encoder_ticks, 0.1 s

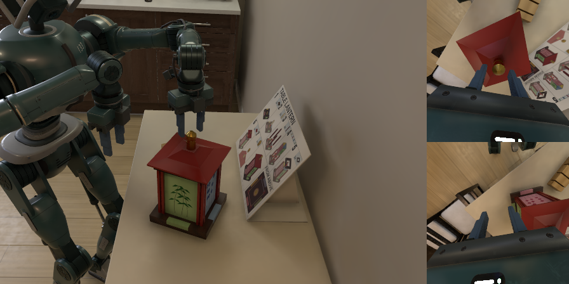R joints 105 41 -83 107 -73 102 -118, 410 -147 318, -1 1 -100, -13 99 2, 44. L joints 103 10 -86 66 -81 101 -152, 527 27 310, 0 1 -100, 48 88 1, 46. Torso joints 414. Base. Camera 981 -742 895, -37 73 -57, 88 48 5
3246,2510,1102,3266,1217,3206,703,44,3220,2158,1067,2796,1124,3200,322,46,414,0,0,2048

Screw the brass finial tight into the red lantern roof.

3246,2509,1102,3266,1218,3206,704,44,3248,2189,1086,2836,1146,3231,339,46,414,0,0,2048
